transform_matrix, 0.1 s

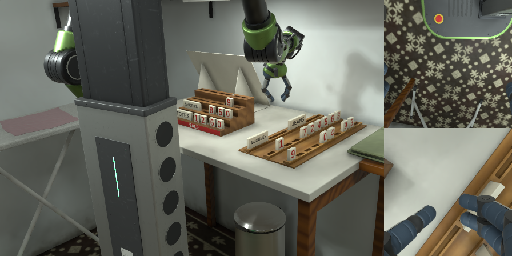R 625 -79 988, 17 -3 -99, 50 -86 11, 26, tips 0 -22 146, 12 20 146, -12 21 147. L 92 221 773, 2 -1 -100, -100 9 -3, 126, tips 0 75 145, 12 -74 147, -12 -74 147. Base. Camera -771 -704 1398, 75 57 -33, 59 -81 -7
right matrix: 0.850 0.499 0.167 0.625 0.511 -0.859 -0.034 -0.079 0.127 0.115 -0.985 0.988; gripper: 0.026; thumb: 0.000 -0.022 0.146; index: 0.012 0.020 0.146; middle: -0.012 0.021 0.147
left matrix: -0.093 -0.995 0.025 0.092 -0.996 0.093 -0.005 0.221 0.003 -0.025 -1.000 0.773; gripper: 0.126; thumb: 0.000 0.075 0.145; index: 0.012 -0.074 0.147; middle: -0.012 -0.074 0.147
base: 0.000 0.000 0.000

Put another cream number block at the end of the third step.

right matrix: 0.934 0.307 0.181 0.638 0.320 -0.947 -0.044 -0.124 0.158 0.099 -0.983 0.980; gripper: 0.025
left matrix: -0.093 -0.995 0.024 0.092 -0.996 0.093 -0.005 0.221 0.003 -0.025 -1.000 0.773
